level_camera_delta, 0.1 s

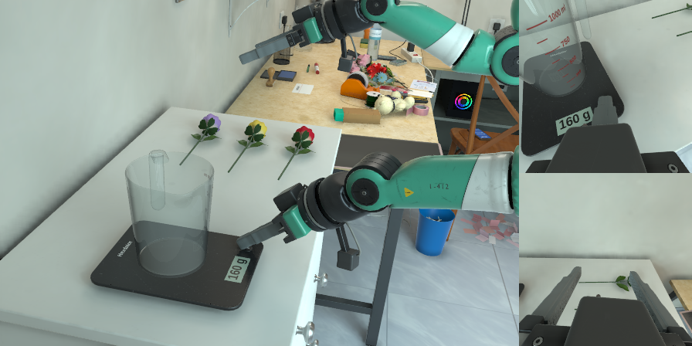R 5 258 1007, -84 47 28, 32 0 95, 80. L 5 467 691, -64 66 40, 53 0 85, 0. Camera 500, 2 45 89, 100 -5 0

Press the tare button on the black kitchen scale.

R500500500 L502505499499500499500
